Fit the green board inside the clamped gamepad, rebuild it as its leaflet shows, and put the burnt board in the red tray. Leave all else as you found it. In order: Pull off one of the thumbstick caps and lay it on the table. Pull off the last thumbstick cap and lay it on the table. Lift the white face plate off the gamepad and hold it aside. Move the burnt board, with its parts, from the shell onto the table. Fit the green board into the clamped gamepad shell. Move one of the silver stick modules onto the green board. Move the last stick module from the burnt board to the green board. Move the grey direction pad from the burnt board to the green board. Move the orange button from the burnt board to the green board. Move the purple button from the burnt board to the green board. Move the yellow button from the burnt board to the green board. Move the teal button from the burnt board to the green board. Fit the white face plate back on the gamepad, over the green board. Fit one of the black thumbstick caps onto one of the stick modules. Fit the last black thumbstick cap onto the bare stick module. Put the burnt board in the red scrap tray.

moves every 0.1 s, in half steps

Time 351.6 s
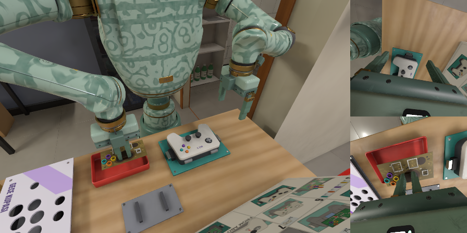C541 R458606326500600499593500538015e395518328 L545588360500600500539500408100e594550410

R454524511
R480524507
R494518504
R498508502
hold
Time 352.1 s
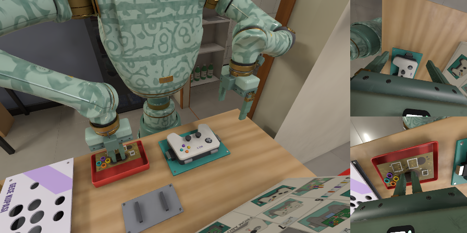C541 R454611327500600500593500538015e391520329 L545588360500600500539500408100e594550410

R500500500
hold
R500502500
R498512500
R498526500
R500534498
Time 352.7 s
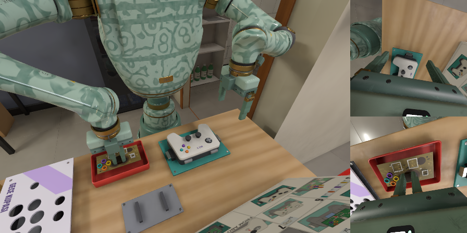C541 R453615327500600500593500538015e392521329 L545588360500600500539500408100e594549410

R500534500
R500528500
R500518502
R500510500
R500506500
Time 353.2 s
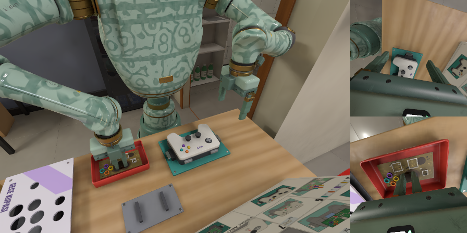C541 R454620327500600500593500538015e394525329 L545588359500600500539500408100e594549410

hold
R498500502500500500500
hold
hold
R500500500500500500510
R500500500500500500509
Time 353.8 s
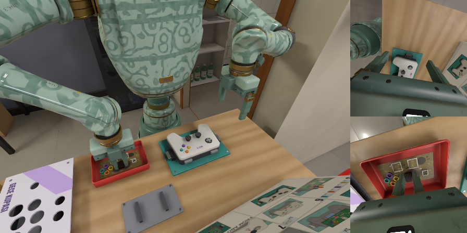C541 R453620327500600500592500538025e394525329 L545588360500600500539500408100e594550410

hold
hold
R500498500
R500486500
R500470500
R500442502
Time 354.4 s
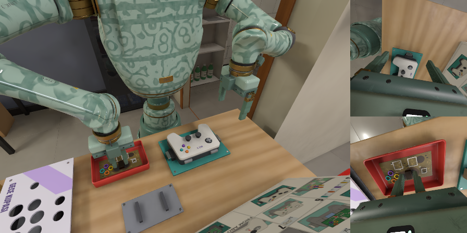C541 R453616327500600500592500538024e393523329 L545588359500600500539500408100e594550410

R500420500
R500404500
R498406502500500500540
R498426500500500500540
R500450500500500502525
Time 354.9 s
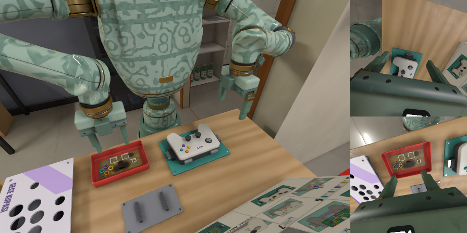C541 R453595327501600499593500538070e387512331 L545588360500600500539500408100e594549410

R500476500
hold
hold
hold
hold
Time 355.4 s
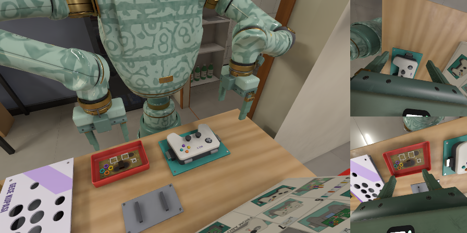C541 R453593327500600500593501538070e387511331 L545588360500600500539500408100e594550410

hold
hold
hold
hold
hold
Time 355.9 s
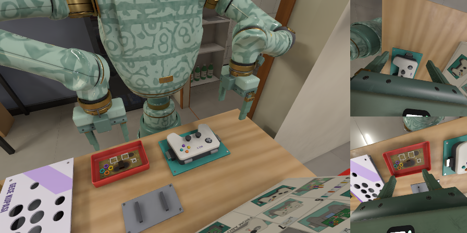C541 R453593327500600500593501538070e387511331 L545588360500600500539500408100e594549410

done
